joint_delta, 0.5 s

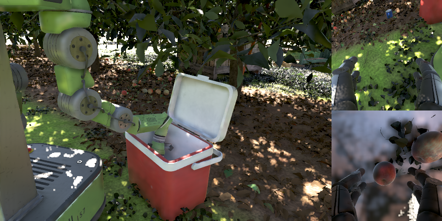R joints 22 3 41 33 40 -119 156, 410 -333 82, -31 12 -94, -72 -68 15, 97, tips 19 -57 147, 18 56 147, -18 57 147, -18 -58 147. L joints 87 -48 49 87 106 -141 16, 271 318 216, 72 -39 -58, -63 -72 -30, 126, tips 18 74 147, 18 -74 147, -18 -74 147, -18 74 147. Torso joints 103. Camera -481 -642 741, 91 25 -34, 27 -96 2

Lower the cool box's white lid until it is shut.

R557289673733526419397529t500482500i500518500m500516500r500485500 L500518469517503497506500 T503
